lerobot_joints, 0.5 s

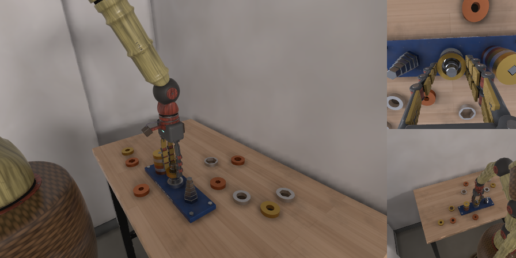R joints 19 12 40 102 1 27 -2, 473 -152 88, -1 1 -100, 31 95 0, 57. Torso joints 324. Base. Camera 3 -643 533, 70 58 -41, 62 -79 -6
{"j1.pos": 19.2, "j2.pos": 11.5, "j3.pos": 40.4, "j4.pos": 101.8, "j5.pos": 0.6, "j6.pos": 26.6, "j7.pos": -1.9, "grip.pos": 43, "t1.pos": 324.2, "forward.pos": 0.0, "left.pos": 0.0, "turn_left.pos": 0.0}

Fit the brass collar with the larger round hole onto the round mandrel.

{"j1.pos": 19.2, "j2.pos": 14.1, "j3.pos": 41.9, "j4.pos": 100.6, "j5.pos": 0.6, "j6.pos": 23.8, "j7.pos": -1.9, "grip.pos": 30, "t1.pos": 324.3, "forward.pos": 0.0, "left.pos": 0.0, "turn_left.pos": 0.0}
